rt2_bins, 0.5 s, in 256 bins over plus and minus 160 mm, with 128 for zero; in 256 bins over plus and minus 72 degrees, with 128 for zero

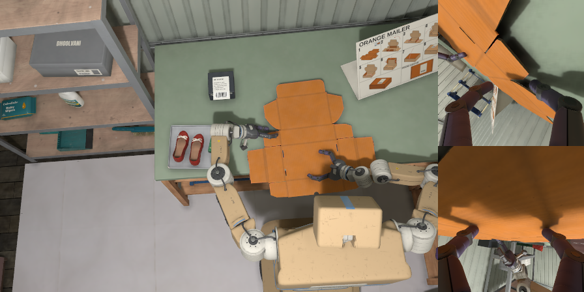R 395 -15 798, 45 65 -61, -86 50 -10, 100, tips 0 -60 146, 0 57 146. L 553 168 821, 13 -83 -54, 65 48 -59, 57, tips 0 37 146, 0 -36 147. Base. Camera -107 270 2620, 32 7 -94, -5 -99 -9

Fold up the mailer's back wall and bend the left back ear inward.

0 127 127 129 128 118 128 53 128 129 129 128 129 128 116 90 126 129 127 109 139 128 128 128 128 128 128 128 128 128
